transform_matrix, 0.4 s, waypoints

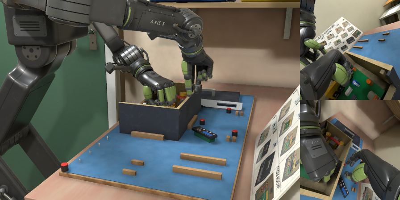R 500 -138 137, 0 0 -100, 26 96 0, 24, tips 15 28 124, 24 66 126, 7 66 125, -10 40 66, -21 39 60. L 418 -175 70, 26 -24 -93, -70 62 -36, 0, tips 21 -44 81, 17 -51 125, 6 -44 75, -10 -40 66, -22 -38 60. Base. Camera 532 -1081 390, -16 94 -29, 99 16 -1
right matrix: -0.964 0.264 0.004 0.500 0.264 0.964 0.002 -0.138 -0.004 0.003 -1.000 0.137; gripper: 0.024; thumb: 0.015 0.028 0.124; index: 0.024 0.066 0.126; middle: 0.007 0.066 0.125; ring: -0.010 0.040 0.066; little: -0.021 0.039 0.060
left matrix: -0.664 -0.701 0.262 0.418 -0.748 0.617 -0.244 -0.175 0.009 -0.358 -0.934 0.070; gripper: 0.000; thumb: 0.021 -0.044 0.081; index: 0.017 -0.051 0.125; middle: 0.006 -0.044 0.075; ring: -0.010 -0.040 0.066; little: -0.022 -0.038 0.060
base: 0.000 0.000 0.000

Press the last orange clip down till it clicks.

right matrix: -0.964 0.264 0.003 0.503 0.264 0.964 0.002 -0.140 -0.002 0.003 -1.000 0.135
left matrix: -0.659 -0.712 0.244 0.421 -0.752 0.623 -0.215 -0.178 0.002 -0.325 -0.946 0.077; index: 0.018 -0.041 0.122
